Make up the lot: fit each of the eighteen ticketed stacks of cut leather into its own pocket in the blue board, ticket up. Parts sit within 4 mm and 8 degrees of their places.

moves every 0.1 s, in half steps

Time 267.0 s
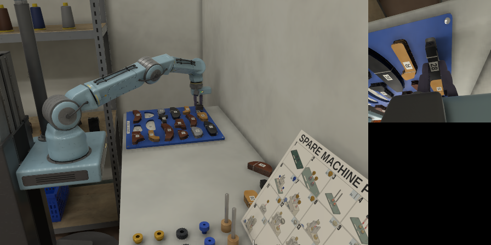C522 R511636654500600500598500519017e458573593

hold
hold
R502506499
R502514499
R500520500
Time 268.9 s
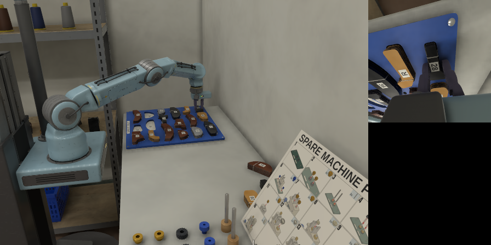C522 R511642654500600500598500519024e458576594

R497470497
R500462494
R503464481500500500533
R504478464498502501500
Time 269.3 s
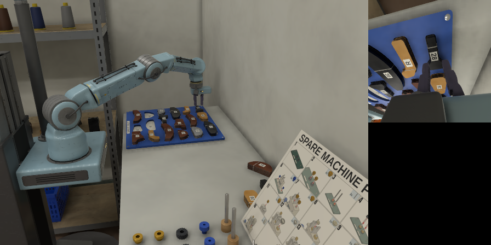C522 R511635653500600500598500519025e458569591

R507490439
R509496416500502500500
R513498395
R516500381500502500500
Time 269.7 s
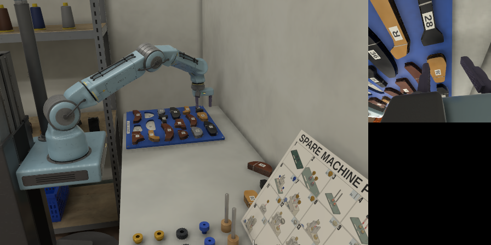C522 R513633635500600500599500517057e462555578

R515500375
R516498370500502500500
R517500368500504500500e511456407
R517500368
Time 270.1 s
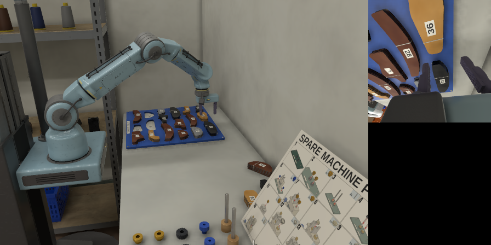C522 R517633608500600500599500515057e464543558

R516500370500502500500
R516500370500502500500
R517500368
R517500369498504501500
